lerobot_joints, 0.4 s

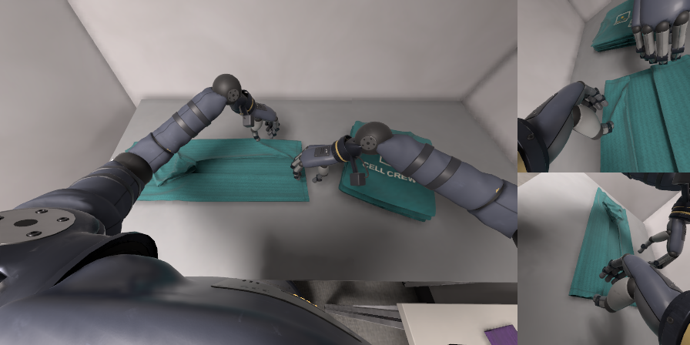R joints 66 36 -81 102 88 -56 -32, 461 -30 81, 0 0 -100, -1 100 0, 35, tips 15 22 124, 21 72 125, 4 72 125, -13 72 122, -27 74 109. L joints 42 33 -38 96 59 -75 -12, 570 139 103, -1 1 -100, -64 77 1, 32, tips 15 -23 124, 21 -70 125, 4 -71 125, -13 -71 122, -28 -73 109. Torso joints 703. Base. Head 17 57. Camera 117 21 601, 52 16 -84, 29 -96 0
{"right_j1.pos": 65.6, "right_j2.pos": 36.4, "right_j3.pos": -80.9, "right_j4.pos": 101.8, "right_j5.pos": 88.4, "right_j6.pos": -55.8, "right_j7.pos": -32.3, "right_grip.pos": 36, "right_thumb_x.pos": 14.9, "right_thumb_y.pos": 21.7, "right_thumb_z.pos": 124.2, "right_index_x.pos": 21.2, "right_index_y.pos": 71.6, "right_index_z.pos": 125.3, "right_middle_x.pos": 3.6, "right_middle_y.pos": 71.5, "right_middle_z.pos": 125.3, "right_ring_x.pos": -12.8, "right_ring_y.pos": 72.1, "right_ring_z.pos": 121.8, "right_little_x.pos": -27.4, "right_little_y.pos": 73.9, "right_little_z.pos": 109.5, "left_j1.pos": 41.9, "left_j2.pos": 32.8, "left_j3.pos": -37.7, "left_j4.pos": 96.2, "left_j5.pos": 58.8, "left_j6.pos": -74.8, "left_j7.pos": -12.4, "left_grip.pos": 34, "left_thumb_x.pos": 14.8, "left_thumb_y.pos": -23.2, "left_thumb_z.pos": 124.1, "left_index_x.pos": 21.1, "left_index_y.pos": -70.3, "left_index_z.pos": 125.5, "left_middle_x.pos": 3.6, "left_middle_y.pos": -70.6, "left_middle_z.pos": 125.5, "left_ring_x.pos": -12.7, "left_ring_y.pos": -70.8, "left_ring_z.pos": 122.0, "left_little_x.pos": -27.8, "left_little_y.pos": -72.6, "left_little_z.pos": 109.4, "t1.pos": 703.3, "forward.pos": 0.0, "left.pos": 0.0, "turn_left.pos": 0.0, "pan.pos": 17.1, "tilt.pos": 57.4}

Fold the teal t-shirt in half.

{"right_j1.pos": 64.9, "right_j2.pos": 33.7, "right_j3.pos": -80.6, "right_j4.pos": 97.8, "right_j5.pos": 93.3, "right_j6.pos": -59.1, "right_j7.pos": -43.7, "right_grip.pos": 38, "right_thumb_x.pos": 14.9, "right_thumb_y.pos": 20.9, "right_thumb_z.pos": 124.2, "right_index_x.pos": 21.2, "right_index_y.pos": 72.6, "right_index_z.pos": 125.3, "right_middle_x.pos": 3.6, "right_middle_y.pos": 72.2, "right_middle_z.pos": 125.3, "right_ring_x.pos": -12.8, "right_ring_y.pos": 73.4, "right_ring_z.pos": 121.8, "right_little_x.pos": -27.4, "right_little_y.pos": 74.9, "right_little_z.pos": 109.5, "left_j1.pos": 48.2, "left_j2.pos": 23.6, "left_j3.pos": -42.0, "left_j4.pos": 82.3, "left_j5.pos": 63.4, "left_j6.pos": -74.0, "left_j7.pos": -27.6, "left_grip.pos": 36, "left_thumb_x.pos": 14.8, "left_thumb_y.pos": -22.4, "left_thumb_z.pos": 124.1, "left_index_x.pos": 21.1, "left_index_y.pos": -72.2, "left_index_z.pos": 125.5, "left_middle_x.pos": 3.6, "left_middle_y.pos": -71.3, "left_middle_z.pos": 125.5, "left_ring_x.pos": -12.7, "left_ring_y.pos": -72.6, "left_ring_z.pos": 122.0, "left_little_x.pos": -27.8, "left_little_y.pos": -74.5, "left_little_z.pos": 109.4, "t1.pos": 703.2, "forward.pos": 0.1, "left.pos": 0.0, "turn_left.pos": 0.0, "pan.pos": 17.0, "tilt.pos": 57.4}
